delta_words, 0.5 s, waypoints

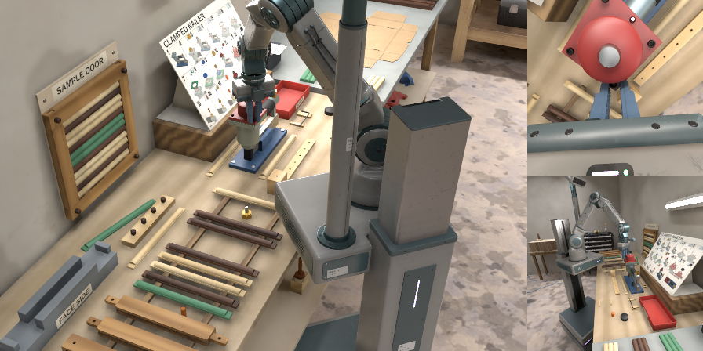R -33 989 1622, 0 100 0, 94 0 35, 13. Base. Camera 1179, 0 59 81, 100 1 0

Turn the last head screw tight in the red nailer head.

R right 2 up 1 away 2 ccw 30 close 10 B500500500
